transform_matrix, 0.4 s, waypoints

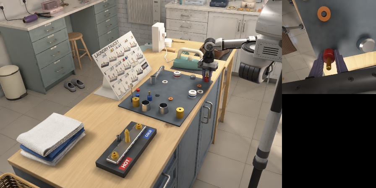R 533 -290 28, 0 0 -100, 100 -2 0, 27. Base. Camera 106 1108 838, 46 -70 -54, -85 -52 -5
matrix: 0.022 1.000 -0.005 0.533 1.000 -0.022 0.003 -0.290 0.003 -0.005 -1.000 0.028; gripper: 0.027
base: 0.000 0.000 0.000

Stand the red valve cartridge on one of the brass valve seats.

matrix: 0.031 1.000 -0.005 0.534 1.000 -0.031 0.003 -0.284 0.003 -0.005 -1.000 0.037; gripper: 0.000
